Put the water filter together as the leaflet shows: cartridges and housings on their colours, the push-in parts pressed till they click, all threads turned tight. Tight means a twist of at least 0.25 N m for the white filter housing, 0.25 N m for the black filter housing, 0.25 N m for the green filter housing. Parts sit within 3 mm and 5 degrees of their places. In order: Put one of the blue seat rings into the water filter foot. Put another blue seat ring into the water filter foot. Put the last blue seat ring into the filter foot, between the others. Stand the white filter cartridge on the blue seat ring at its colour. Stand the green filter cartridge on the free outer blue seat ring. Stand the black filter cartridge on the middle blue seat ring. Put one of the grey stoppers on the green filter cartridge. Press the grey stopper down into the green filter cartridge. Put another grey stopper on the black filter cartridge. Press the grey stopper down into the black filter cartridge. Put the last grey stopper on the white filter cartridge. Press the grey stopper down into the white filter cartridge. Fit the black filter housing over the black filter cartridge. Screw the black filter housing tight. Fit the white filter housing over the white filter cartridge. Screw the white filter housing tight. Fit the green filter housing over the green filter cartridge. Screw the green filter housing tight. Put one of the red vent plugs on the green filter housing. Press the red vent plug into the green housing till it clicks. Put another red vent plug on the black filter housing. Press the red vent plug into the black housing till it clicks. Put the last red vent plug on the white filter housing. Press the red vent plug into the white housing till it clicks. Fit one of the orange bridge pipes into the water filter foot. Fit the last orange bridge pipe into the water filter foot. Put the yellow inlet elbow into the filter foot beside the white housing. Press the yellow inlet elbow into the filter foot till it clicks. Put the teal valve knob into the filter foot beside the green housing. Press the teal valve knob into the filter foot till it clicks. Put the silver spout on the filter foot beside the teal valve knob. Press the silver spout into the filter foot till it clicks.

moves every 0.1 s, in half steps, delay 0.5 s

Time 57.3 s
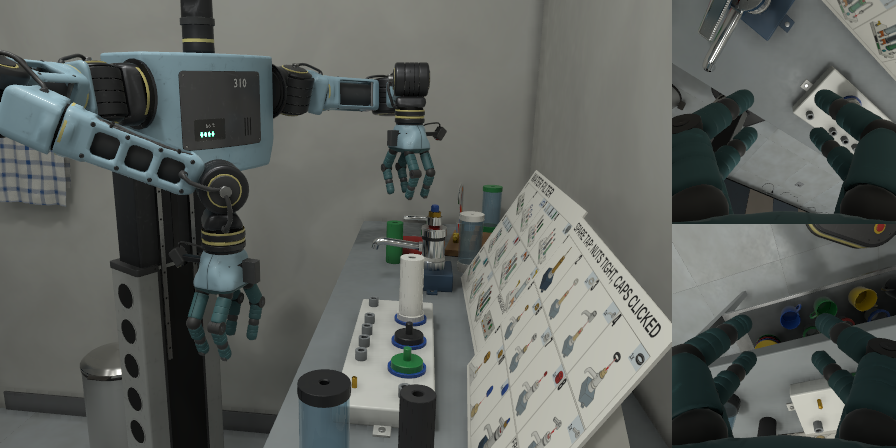C514 R463593442500600500540500592050t518467631i519533631m481533631r481467631e395506427 L537558549500600499552499415048t519532631i519468631m481468631r481532631e531513626

L492532628503466500500
L492542623502466499500
L491556612502466499500
L492568599502468499500
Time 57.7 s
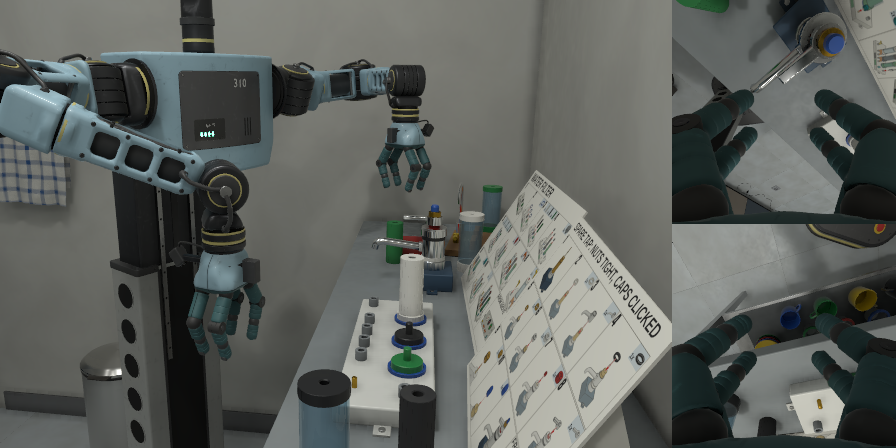C514 R463593442500600500540500592050t518467631i519533631m481533631r481467631e395506427 L537560576500600499571500429048t519532631i519468631m481468631r481532631e505503649

L494570571503474500500e470492502
L496564542503480500500e496500501
L497542520
hold
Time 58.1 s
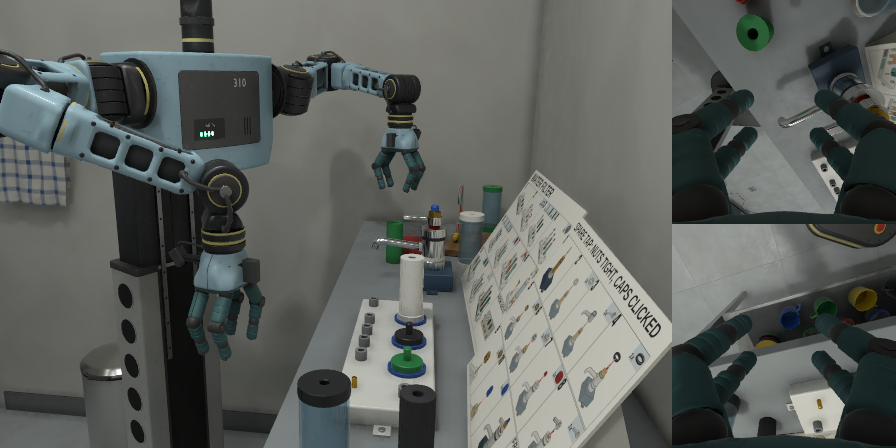C514 R463593442500600500540500592050t518467631i519533631m481533631r481467631e395506427 L537566598500600499584500446048t519532631i519468631m481468631r481532631e484497655

hold
hold
hold
hold
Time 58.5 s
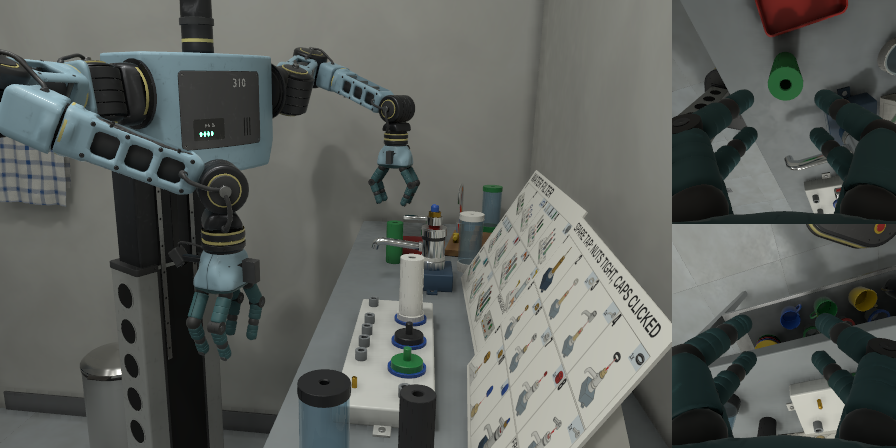C514 R463593442500600500540500592050t518467631i519533631m481533631r481467631e395506427 L536577610499600499591500459048t519532631i519468631m481468631r481532631e480496655

L499498498
L498498497
hold
hold
